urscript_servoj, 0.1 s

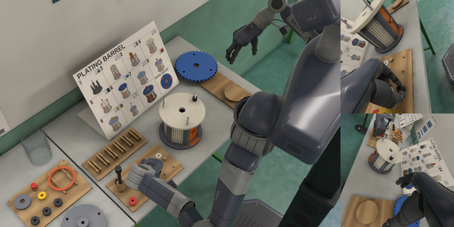R joints 89 44 -72 110 79 -94 -51, 368 -279 231, 1 0 -100, 47 88 1, 92, tips 15 -6 125, 24 100 125, 6 100 125, -10 40 66, -22 39 60. L joints 94 42 -107 85 80 -62 -79, 365 259 19, 1 -1 -100, -34 94 -1, 6, tips 15 -31 125, 15 -59 126, 7 -44 74, -10 -41 66, -22 -39 59. Torso joints 719. Base. Camera -102 819 1331, 37 -50 -78, -79 -61 2
servoj([1.5592, 0.7681, -1.2599, 1.9253, 1.3782, -1.6437, -0.8819]) # right
rq_move(11) # right
set_thumb([0.015, -0.006, 0.125]) # right
set_index([0.024, 0.100, 0.125]) # right
set_middle([0.006, 0.100, 0.125]) # right
set_ring([-0.010, 0.040, 0.066]) # right
set_little([-0.022, 0.039, 0.060]) # right
servoj([1.6378, 0.7339, -1.8746, 1.4771, 1.3930, -1.0822, -1.3843]) # left
rq_move(239) # left
set_thumb([0.015, -0.031, 0.125]) # left
set_index([0.015, -0.059, 0.126]) # left
set_middle([0.007, -0.044, 0.074]) # left
set_ring([-0.010, -0.041, 0.066]) # left
set_little([-0.022, -0.039, 0.059]) # left
set_torso([0.719])
set_base([0.000, 0.000, 0.0000])

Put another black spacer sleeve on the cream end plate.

rq_move(13) # right
set_little([-0.021, 0.039, 0.059]) # right
servoj([1.6425, 0.7422, -1.8721, 1.4950, 1.3930, -1.0909, -1.3713]) # left
rq_move(255) # left
set_thumb([0.016, -0.038, 0.122]) # left
set_index([0.017, -0.052, 0.123]) # left
set_middle([0.007, -0.044, 0.071]) # left
set_ring([-0.010, -0.041, 0.064]) # left
set_little([-0.021, -0.039, 0.057]) # left
set_base([0.000, 0.000, 0.0001])
